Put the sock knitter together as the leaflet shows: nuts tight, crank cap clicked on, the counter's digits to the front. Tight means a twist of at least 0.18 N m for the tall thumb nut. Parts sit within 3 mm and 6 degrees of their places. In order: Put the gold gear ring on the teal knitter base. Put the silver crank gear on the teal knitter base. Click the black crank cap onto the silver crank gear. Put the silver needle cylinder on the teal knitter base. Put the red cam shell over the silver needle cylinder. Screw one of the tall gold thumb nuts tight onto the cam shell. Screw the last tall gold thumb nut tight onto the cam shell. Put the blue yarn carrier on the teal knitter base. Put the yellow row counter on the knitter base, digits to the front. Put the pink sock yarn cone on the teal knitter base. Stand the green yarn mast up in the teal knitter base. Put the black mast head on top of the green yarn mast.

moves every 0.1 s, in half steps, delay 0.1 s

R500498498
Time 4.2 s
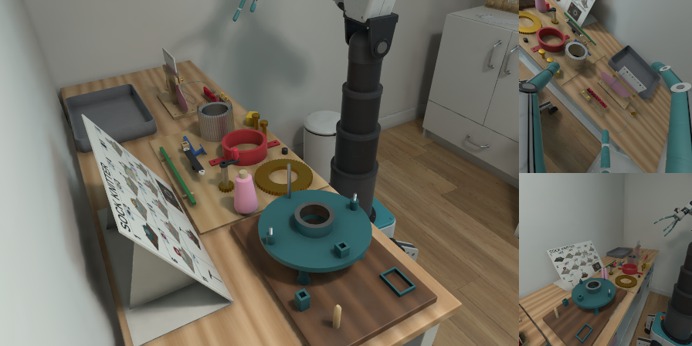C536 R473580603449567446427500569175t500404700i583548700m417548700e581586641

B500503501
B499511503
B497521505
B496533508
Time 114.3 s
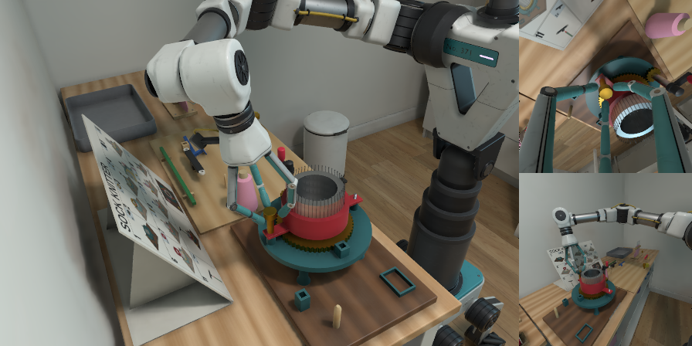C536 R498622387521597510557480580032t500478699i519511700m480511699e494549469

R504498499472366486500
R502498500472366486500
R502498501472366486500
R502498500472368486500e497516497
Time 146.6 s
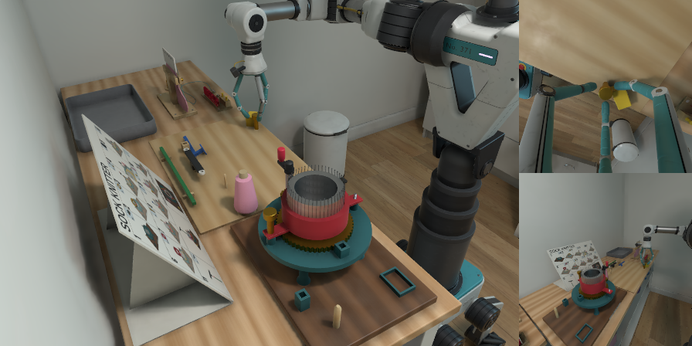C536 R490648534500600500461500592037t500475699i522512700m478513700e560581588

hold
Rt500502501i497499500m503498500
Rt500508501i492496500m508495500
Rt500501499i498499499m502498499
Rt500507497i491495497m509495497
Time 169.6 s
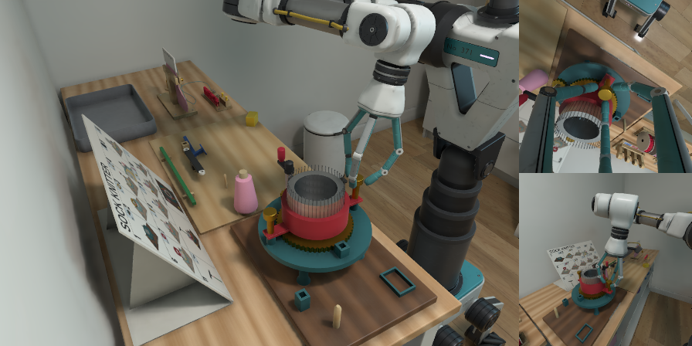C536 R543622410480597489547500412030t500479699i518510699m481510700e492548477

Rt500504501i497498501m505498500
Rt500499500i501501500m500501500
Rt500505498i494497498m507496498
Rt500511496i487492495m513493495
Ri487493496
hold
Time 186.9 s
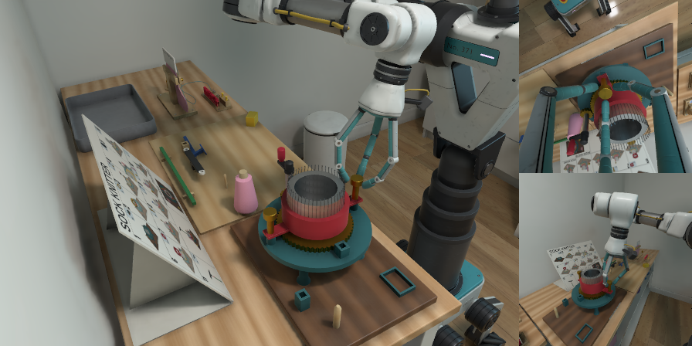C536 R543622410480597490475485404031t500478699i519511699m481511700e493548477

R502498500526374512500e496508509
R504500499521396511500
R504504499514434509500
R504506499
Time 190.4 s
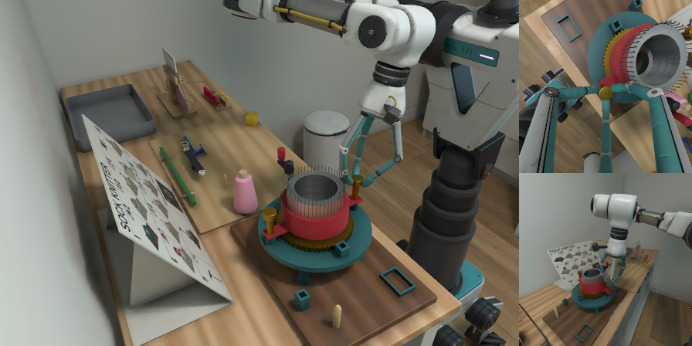C536 R543623411480598491432493573020t500483699i515508699m487509698e493545477

R501500498472626488500
R501500498474626488500e500490510
R501500498474626488500t500513496i482493493m511488496
R501500498472626488500
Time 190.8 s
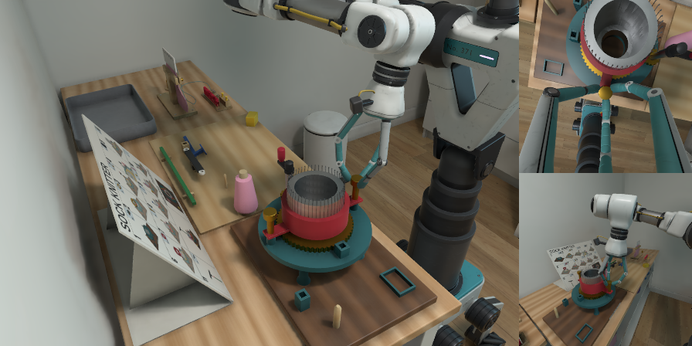C536 R543623411481598491500510600020t500483699i515507699m487508697e494542478

R501500498472626488500
R502500500472628488500e504488509
R502500500479606491500i482495494m510487496
R502500500486566495500
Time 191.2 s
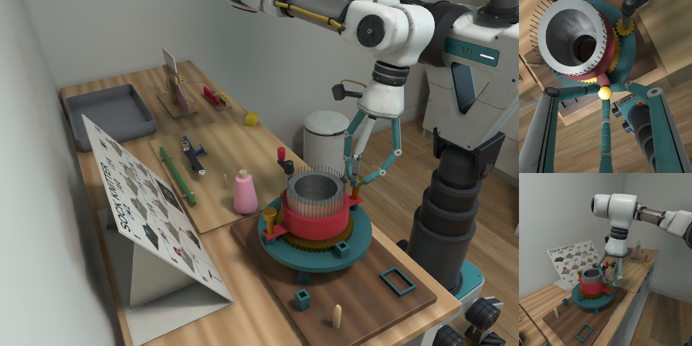C536 R543623410481598490568521570020t500483699i515506698m488509698e495540479

Ri481497494m508485496
hold
Ri481499494m508483495
hold
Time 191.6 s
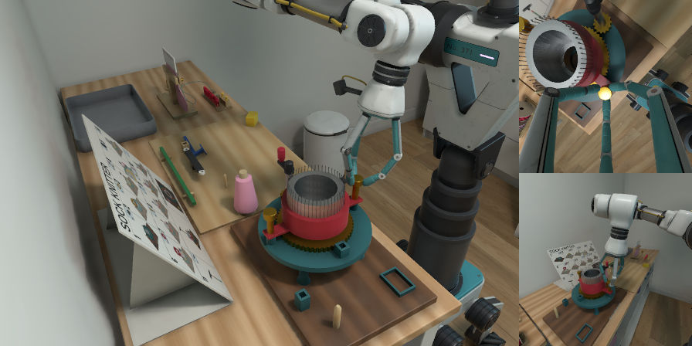C536 R543623410480598490581522555020t500483699i515505698m487509698e495540479

Rt500507498i490500498m505492498
Rt500500501i500500501m501501500
Rt500499500i501500500m500501500
Rt500498500i501501500m499501500
Rt500498499i501501499m498501500
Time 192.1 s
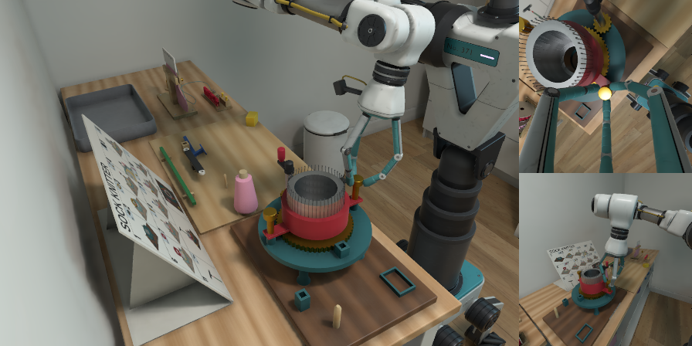C536 R543623410480597490581522555024t500481699i517506699m486511699e495540479

Ri501501500
Rt500499500
Rt500499500i501502500m499500500
R504496499i501503500m498500500
R504492499i501503501m497500501
R502490500504480501500t500499501i501503501
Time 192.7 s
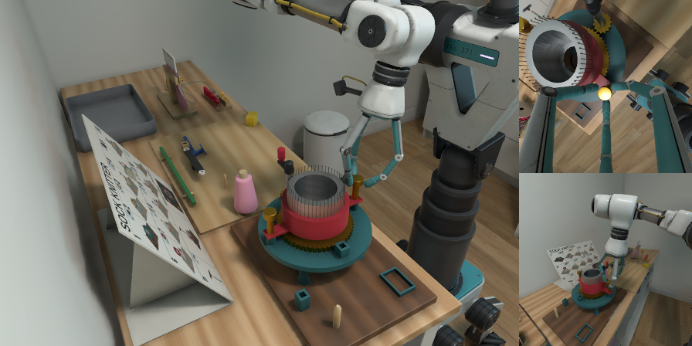C536 R543623410480597490581522555029t500479699i519509699m483512699e495540479

R502492500512446505500
R502496500518414508500
R503498497521396511500
R503498497521392511500e499508502
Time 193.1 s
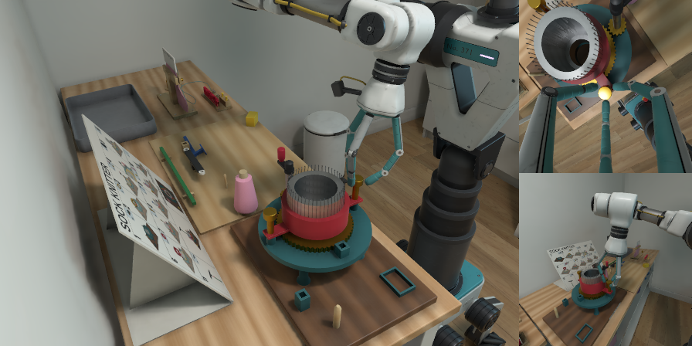C536 R543622410481598490551519584032t500478700i519511699m481512699e494541479

R504498499522390513500
R502498500521390511500
R502498500523390511500
R502500500520410506500
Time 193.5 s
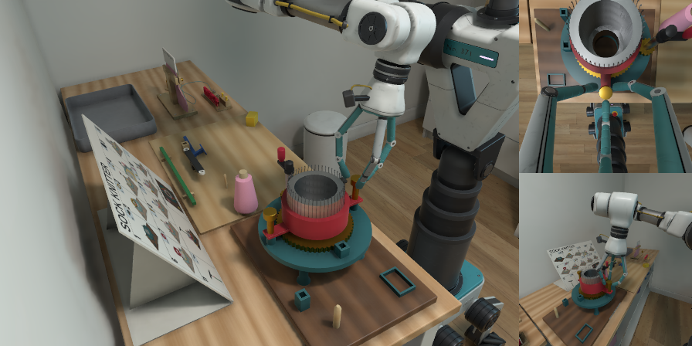C536 R543622410480598490488508599032t500478700i519511699m481512699e494543478

R500500498515446494500
R497502497513478485500m499499500
R495502497511494479500
R497504497510498481500
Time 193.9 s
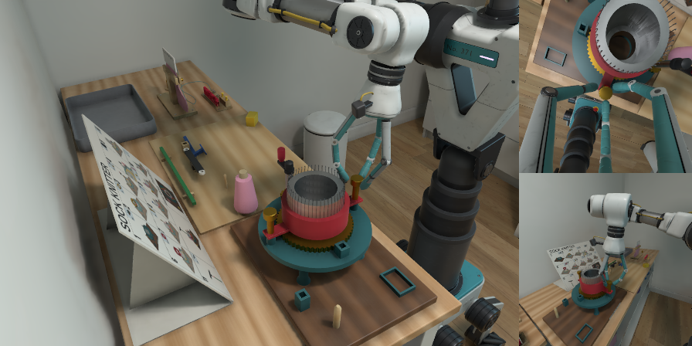C536 R543623410489599495465501594032t500478700i519511699m481511699e492547480

R501500498505500488500
hold
hold
R502498500
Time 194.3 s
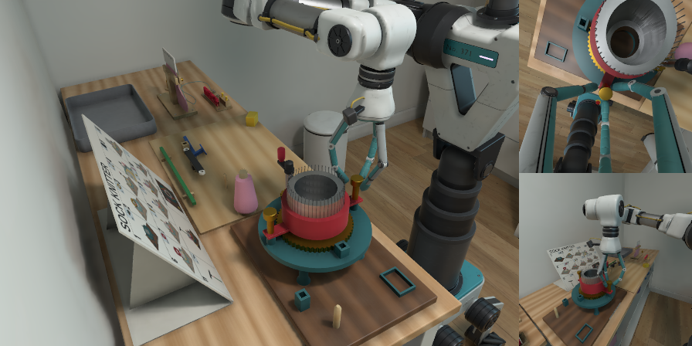C536 R543623410494600497465501593032t500478700i519511699m481511699e491549481

hold
Rt500506500i495498500m505498500
Ri491495500m510495500
Rt500506500i491495500m504498500
Rt500502499i499500499
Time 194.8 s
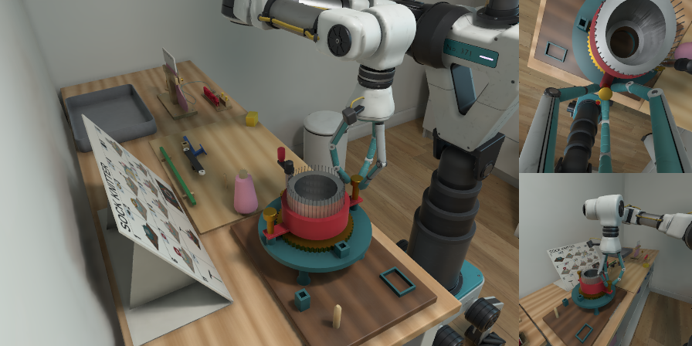C536 R543623410494600497465501594023t500482700i515509700m484509700e491549481

Rt500510496i490495495m511494495
Rt500516494i482490492m520489492
R504498499500504500500t500516495i481489493m520488492
R504498499500514500500t500515495i482489493
R504498499500524498500t500515495i481489493
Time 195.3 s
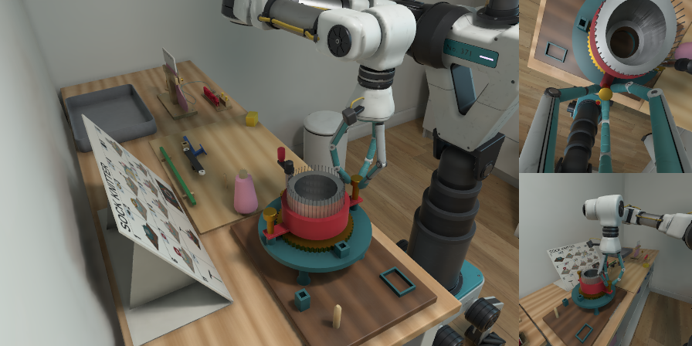C536 R543623410494600497466501594020t500484699i514508699m486509699e491549481

R502498500498528499500t500516495i480489492m519488492e502494508
R502498500498526499500i479490492m519486492
R502498500498524500500t500517494i477490491m520485491
R502498500500520500500t500519493i474489489m522483489
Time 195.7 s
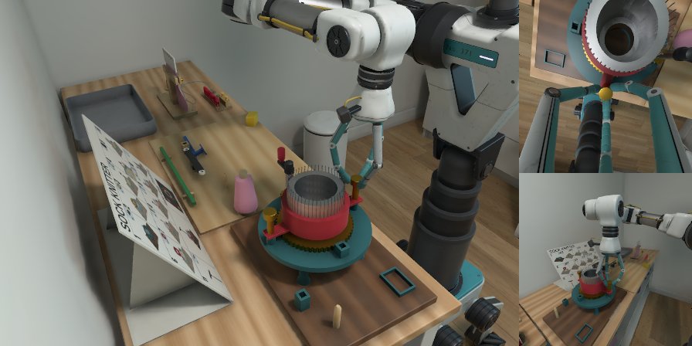C536 R543623410494600497480502598020t500484699i516507699m487510699e492548481

R502498500500518500500t500521492i471489488m523481488
R502498500500518500500m522480489
R502498500498518500500i470490488
R502498500498518500500m520479489
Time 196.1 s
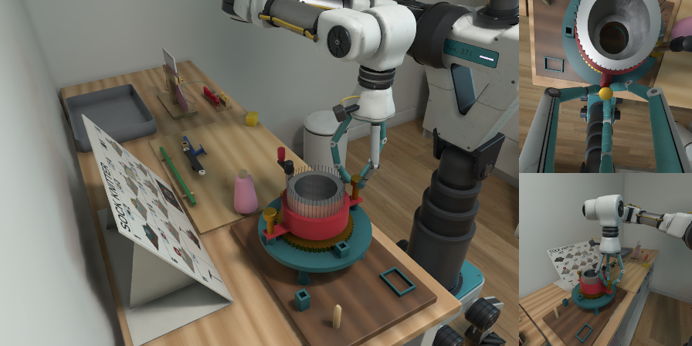C536 R543623410494600497491502600020t500484699i516506699m489511699e492548481

R500498500498518500500
R500498500500520500500i469492488m519477489
R500498500500520500500
R502498500500520500500
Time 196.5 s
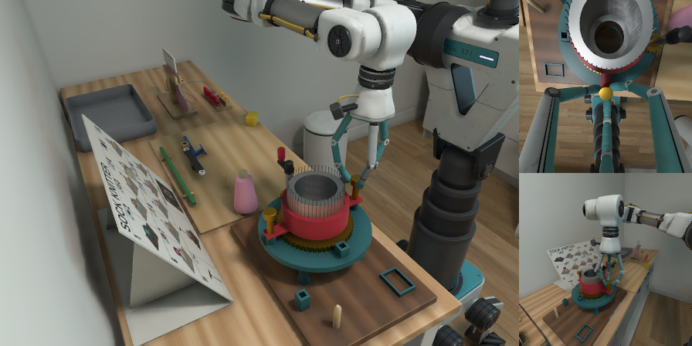C536 R543623410494600497502503600019t500484699i516506699m489511699e492547481

R502498500498518499500
R502498500498518499500i469493488m519476489
R500498500498518499500i468494488m518475489
R502498500500520500500
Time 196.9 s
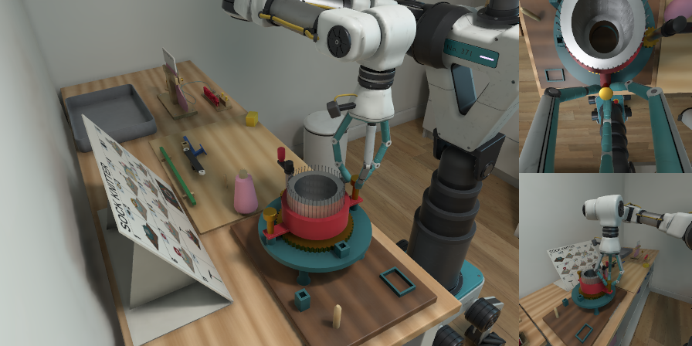C536 R543623410494600497512504599020t500484699i516506699m489511699e492547481

R502498500500520500500
R502498500498520500500t501520493i467495488m518474489
R500498502498520500500
R502498501498518500500t501520493i466496487m519474488
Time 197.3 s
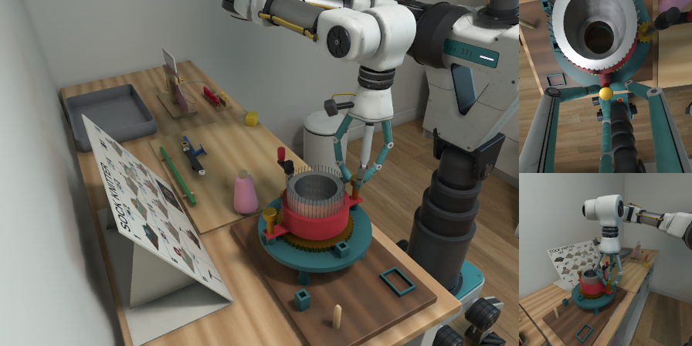C536 R543623410494600497522504597019t500484699i516506699m488510699e492547482

R502498500500518500500
R504498499500516500500t501520493i467498488m519473488
hold
Rt501520493i466499487m518471487
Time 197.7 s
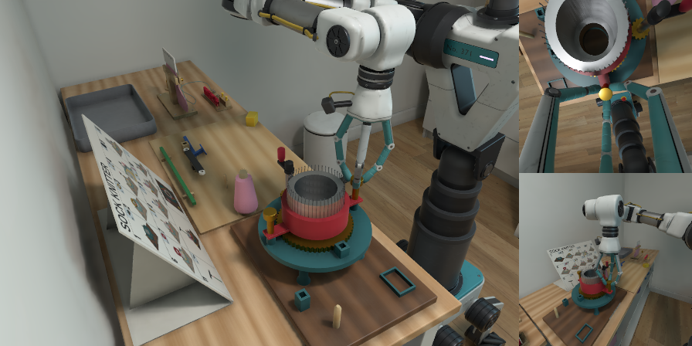C536 R543623410494600497531504595019t500484699i515505699m487510699e492546481

hold
hold
Rt500510497i484497495m511488495
Rt500501500i500500501m501500500
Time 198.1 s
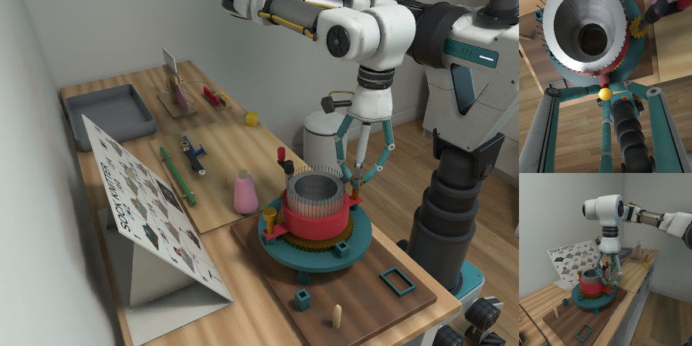C536 R543623410494600497532504595020t500484699i515505699m487510699e492546481

Rt500499500i501501500m499500500
Rt500499500i501502500m498500500
Rt500498500m498500500
Rt500498500i501502500m497501500
Rt500497500i502502500
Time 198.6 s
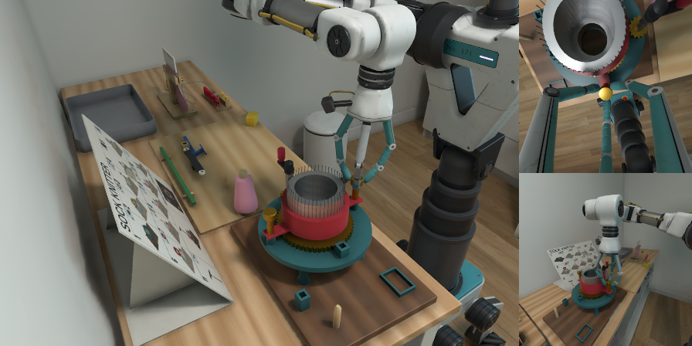C536 R543623410494600497533504594026t500481699i518507699m485512699e492546481

R502498500t500498500
Ri501502500m498500500
Rt500499500i500502500m498499500
R504496501496500507500i500502500m498499500
R509494502487502524500t500499500i500502500e511464495
